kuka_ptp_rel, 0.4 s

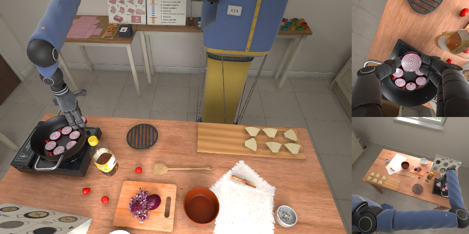R joints 115 70 -128 85 -76 10 72, 702 -725 231, -1 1 -100, 85 52 0, 46, tips 0 -34 176, 15 35 178, -15 34 178. Torso joints 907. Base. Camera 1222 -150 970, -63 -13 -77, -17 98 -3

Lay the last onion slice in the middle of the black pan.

PTP_REL {A1 -4.10, A2 -5.18, A3 0.24, A4 -16.04, A5 0.93, A6 5.33, A7 -10.18}
GRIP(31.6)
